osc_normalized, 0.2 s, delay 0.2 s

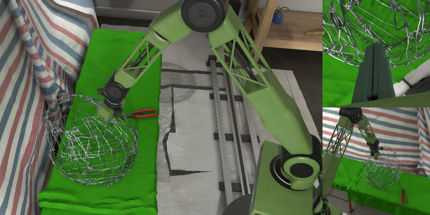R 830 57 284, 24 3 -97, -24 -97 -9, 0. Camera 373 982 1408, 17 -69 -70, -95 -31 8

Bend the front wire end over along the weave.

[0.013, -0.033, 0.031, 0.045, -0.022, 0.135, 0.23]
